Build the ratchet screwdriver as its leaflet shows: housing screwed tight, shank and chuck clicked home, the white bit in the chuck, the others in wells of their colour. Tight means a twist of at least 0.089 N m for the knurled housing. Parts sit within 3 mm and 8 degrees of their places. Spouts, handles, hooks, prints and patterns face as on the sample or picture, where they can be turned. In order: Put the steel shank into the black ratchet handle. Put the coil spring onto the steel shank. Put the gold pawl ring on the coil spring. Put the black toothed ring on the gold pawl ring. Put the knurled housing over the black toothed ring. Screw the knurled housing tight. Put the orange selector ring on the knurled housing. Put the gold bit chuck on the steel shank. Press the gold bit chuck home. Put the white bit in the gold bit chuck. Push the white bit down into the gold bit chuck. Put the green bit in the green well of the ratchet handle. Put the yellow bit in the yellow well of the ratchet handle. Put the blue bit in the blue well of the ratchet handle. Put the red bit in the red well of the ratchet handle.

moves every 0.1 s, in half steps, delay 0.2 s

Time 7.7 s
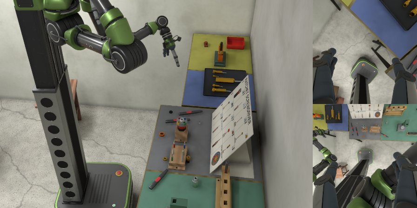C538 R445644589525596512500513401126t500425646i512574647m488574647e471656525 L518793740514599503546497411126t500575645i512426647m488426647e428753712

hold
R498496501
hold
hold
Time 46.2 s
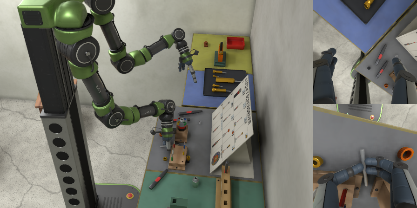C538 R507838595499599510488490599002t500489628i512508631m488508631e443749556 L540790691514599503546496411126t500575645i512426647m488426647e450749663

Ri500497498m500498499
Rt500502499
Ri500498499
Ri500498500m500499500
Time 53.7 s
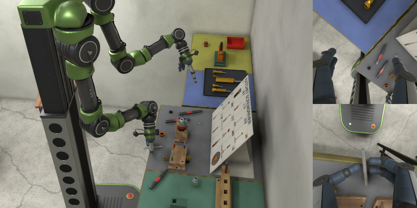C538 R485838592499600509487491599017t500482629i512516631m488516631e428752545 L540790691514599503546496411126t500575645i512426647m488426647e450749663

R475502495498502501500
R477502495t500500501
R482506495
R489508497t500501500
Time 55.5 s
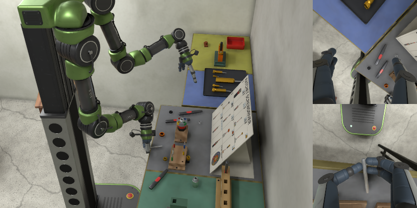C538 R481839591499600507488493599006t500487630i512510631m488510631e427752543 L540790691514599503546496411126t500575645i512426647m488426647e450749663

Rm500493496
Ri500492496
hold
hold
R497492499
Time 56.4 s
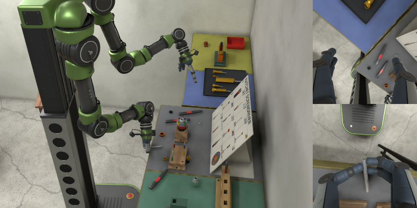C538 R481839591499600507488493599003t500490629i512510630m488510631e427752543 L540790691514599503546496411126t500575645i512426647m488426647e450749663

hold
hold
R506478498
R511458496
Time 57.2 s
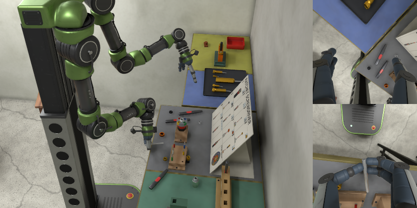C538 R483832591498600508489492599003t500490629i512510630m488510631e426752542 L540790691514599503546496411126t500575645i512426647m488426647e450749663

R508460493526528510500
R506462494529530512500
R506462494529530512500
R506464494529532512500
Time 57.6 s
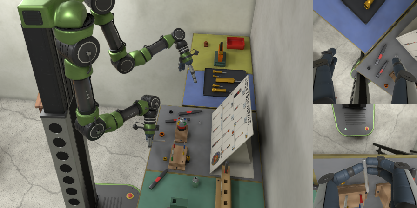C538 R485825591495598520502480598003t500490629i512510630m488510631e424752540 L540790691514599503546496411126t500575645i512426647m488426647e450749663

R506464494530530514500
R507466496530530514500
R509464495530530514500
R507466496527532512500i500492495m500492495
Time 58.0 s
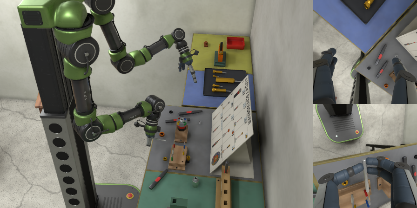C538 R486819590493593536520466592003t500490629i512510630m488510631e422752539 L540790691514599503546496411126t500575645i512426647m488426647e450749663

R507466496527532512500
R507466496529532512500
R513466500531532513500
R518468505531532513500
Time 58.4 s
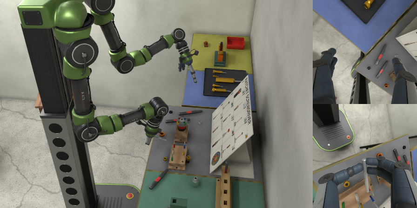C538 R487814590494586550537455581003t500489629i512510630m488510630e420751538 L540790691514599503546496411126t500575645i512426647m488426647e450749663

R526470510532534515500
R532472515534536514500
R535472518534536514500
R536472520534536514500
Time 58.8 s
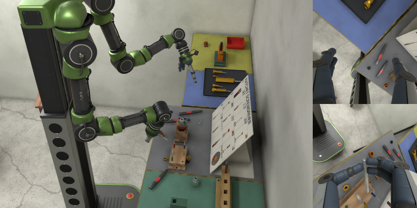C538 R491808591499576565554446564003t500489629i512510630m488510630e419751539 L540790691514599503546496411126t500575645i512426647m488426647e450749663

R536472520535536516500
R536472520536538516500t500508496
R536472520536538516500
R536474520536538514500
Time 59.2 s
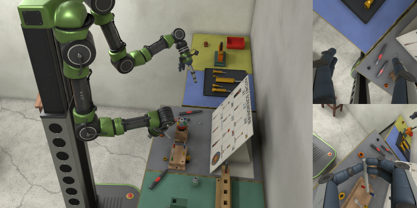C538 R497804595507563577570441542003t500489629i512510630m488510630e421752540 L540790691514599503546496411126t500575645i512426647m488426647e450749663

R536472522534538514500
R536474522534538514500
R536472522535538516500
R536472520536536516500
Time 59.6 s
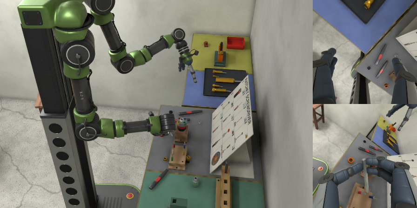C538 R503800599519548585580442515003t500489629i512509630m488510630e422752541 L540790691514599503546496411126t500575645i512426647m488426647e450749663

R534472521536536516500
R534472523536536514500
R534474523534538514500
R534472523534538514500
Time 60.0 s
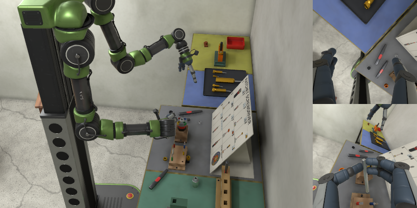C538 R509795603533534588585449488003t500489629i512509630m488510630e422752541 L540790691514599503546496411126t500575645i512426647m488426647e450749663

R534472523535538516500
R534472523536538516500
R534472523536538516500
R534474523536538514500
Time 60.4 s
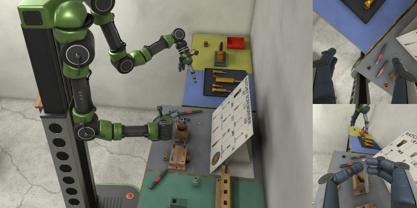C538 R516791606548522585584461462003t500489629i512509630m488510630e420751540 L540790691514599503546496411126t500575645i512426647m488426647e450749663

R534474523534538514500
R535472525534536514500
R535472525534536514500
R533474523534534514500
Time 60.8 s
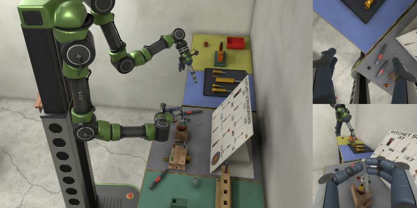C538 R522786610564511576576477439003t500489629i512509630m488509630e419751540 L540790691514599503546497411126t500575645i512426647m488426647e450749663

R528482521529530512500
R519492515522524510500
R511508509514516506500
R505520503
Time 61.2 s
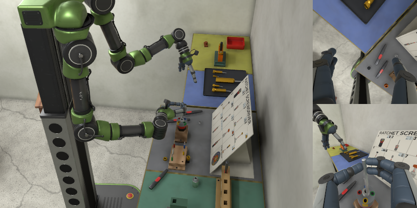C538 R528782614576504565565494424003t500489629i512509630m488509630e419751539 L540790691514599503546496411126t500575645i512426647m488426647e450749663

R503520501504504501500
hold
hold
hold
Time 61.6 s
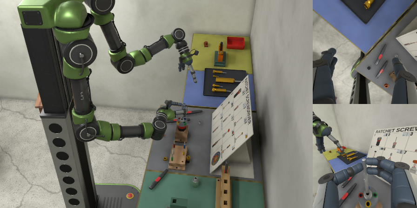C538 R529785615579502561561499421003t500489629i512509630m488510630e420751539 L540790691514599503546496411126t500575645i512426647m488426647e450749663

hold
R497506499
R497512499
R497518499
R497518499
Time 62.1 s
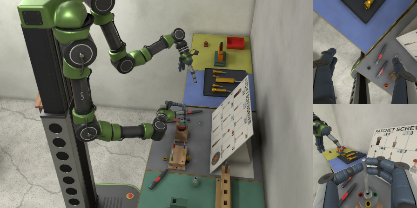C538 R529786615579502561561499421003t500489629i512509630m488510630e420751539 L540790691514599503546496411126t500575645i512426647m488426647e450749663

hold
R497506499
hold
hold
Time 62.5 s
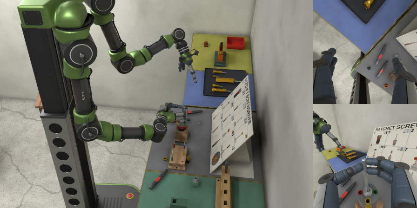C538 R529789615579502561561499421003t500489629i512509630m488510630e421752540 L540790691514599503546496411126t500575645i512426647m488426647e450749663

hold
R497508499
R497518499
R497526499
R497528499
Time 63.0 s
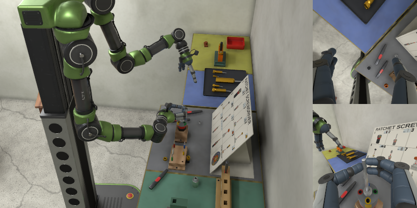C538 R529789615579502561561499421003t500489629i512509630m488510630e422752540 L540790691514599503546496411126t500575645i512426647m488426647e450749663

R497520499
R497512499
hold
hold
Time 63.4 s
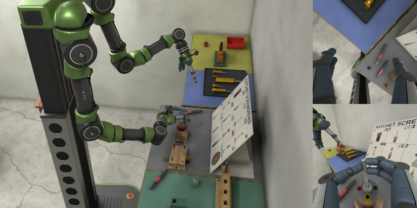C538 R529793615579502561561499421003t500489629i512509630m488510630e423752540 L540790691514599503546496411126t500575645i512426647m488426647e450749663

hold
Rt500511493i500491495m500491494
Rt500516488i500487492m500486491
Rt500517488i500486492
hold
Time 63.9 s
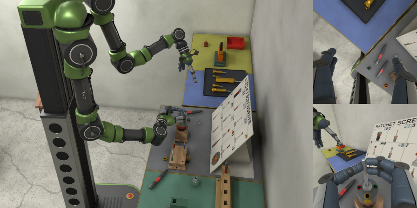C538 R529794615579502561561499421003t500489629i512509630m488509630e424752541 L540790691514599503546496411126t500575645i512426647m488426647e450749663

R497502499i500486492
R497504499
R497506499
R497508499
R499510498
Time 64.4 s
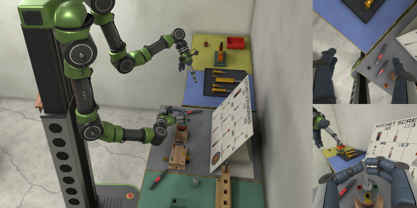C538 R529794615579502561561499421002t500490628i512509630m488509630e424752541 L540790691514599503546496411126t500575645i512426647m488426647e450749663

R497512499
hold
hold
hold
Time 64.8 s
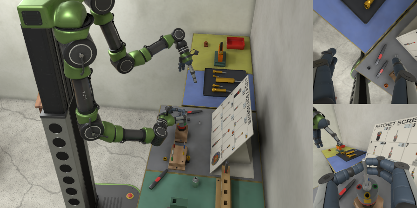C538 R529794615579502561561499421002t500490628i512509630m488509629e425752541 L540790691514599503546496411126t500575645i512426647m488426647e450749663

R497506499
R497500499
R497496499
R497492499
R497492499
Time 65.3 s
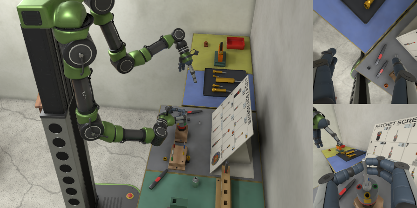C538 R529794615579502561561499421002t500490628i512509630m488509629e425752541 L540790691514599503546496411126t500575645i512426647m488426647e450749663

hold
hold
hold
hold
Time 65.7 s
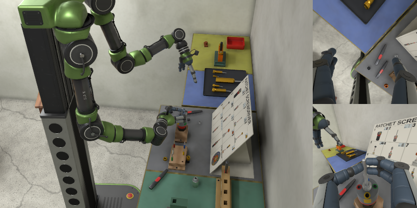C538 R529794615579502561561499421002t500490628i512509630m488509630e424752541 L540790691514599503546497411126t500575645i512426647m488426647e450749663

hold
R499502498
R499504498
R497504499
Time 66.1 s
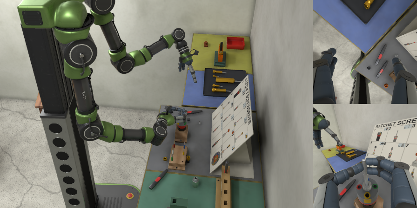C538 R529793615579502561561499421002t500490628i512509630m488509630e424752541 L540790691514599503546496411126t500575645i512426647m488426647e450749663

R497502499
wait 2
Rt500512493i500489494m500489493
Rt500504498i500496498m500496498
Rt500499500i500501500m500501500
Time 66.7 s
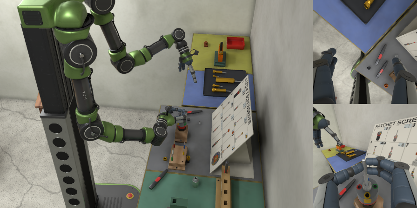C538 R529794615579502561561499421003t500489629i512509630m488510630e424752541 L540790691514599503546496411126t500575645i512426647m488426647e450749663

Rt500498500i500502500m500502500
Rt500497500i500503500m500503500
Rt500496500i500504500m500504500
Rt500491500i500508500m500508500
Rt500493500
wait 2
